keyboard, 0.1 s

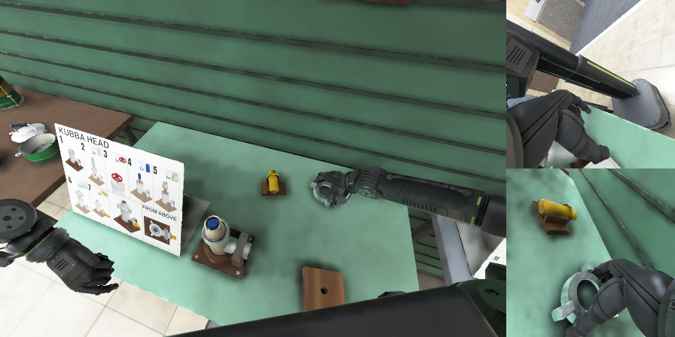R 260 617 381, -1 100 0, -43 0 90, 81, tips 13 -11 103, 17 90 104, 3 89 105, -11 90 102, -23 85 87. L -323 494 95, 25 95 21, -65 0 76, 41, tips 12 -3 104, 13 -75 105, 5 -37 62, -8 -34 55, -18 -33 50. Base. Head -8 52. Camera 629, 0 79 62, 100 0 0

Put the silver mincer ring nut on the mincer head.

R> x4 thumb 0 10 1 index 1 -10 1 middle 0 -5 0 ring 0 -6 0 little 0 -8 5
